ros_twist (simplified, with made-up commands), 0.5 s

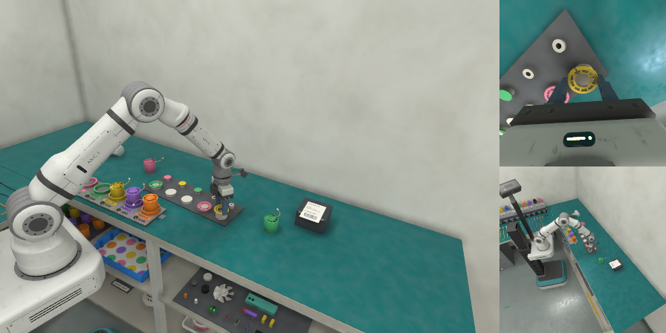R 636 -112 51, 0 0 -100, -36 -93 0, 56. Base. Camera -89 -823 807, 68 55 -48, 66 -75 7

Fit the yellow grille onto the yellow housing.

twist: {linear: {x: -0.099, y: 0.172, z: 0.068}, angular: {x: -0.01, y: -0.01, z: -0.15}}
gripper: {position: 0.046}
cmd_vel: {linear: {x: 0.000, y: 0.000}, angular: {z: 0.000}}
